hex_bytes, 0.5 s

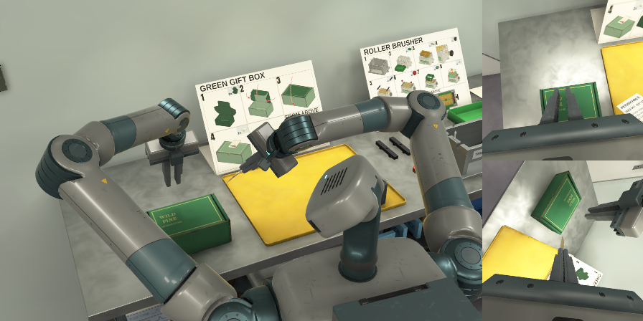R -26 867 1265, -48 70 53, -57 -71 42, 0. L -229 916 1289, -13 94 32, 93 0 37, 16. Base. Camera 1947, -3 56 83, 100 5 0

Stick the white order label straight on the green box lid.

C0F869AC8586573AAEFFF8007F5803800800800DF6800800800
